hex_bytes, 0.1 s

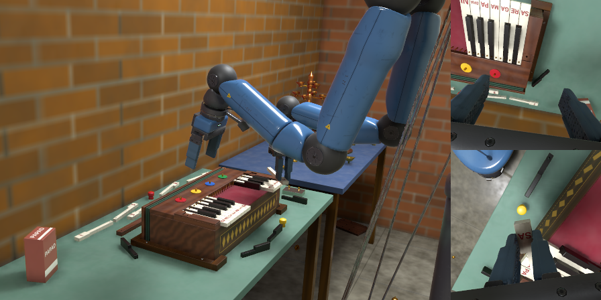R 206 502 1519, 0 100 0, -97 0 -25, 20. L -49 376 1268, -21 96 17, -48 5 -88, 94. Base. Camera 677, 1 27 96, 100 -4 0

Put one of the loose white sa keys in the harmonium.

8428AB7FB80B7F6731FEF800800800800800800000800800800
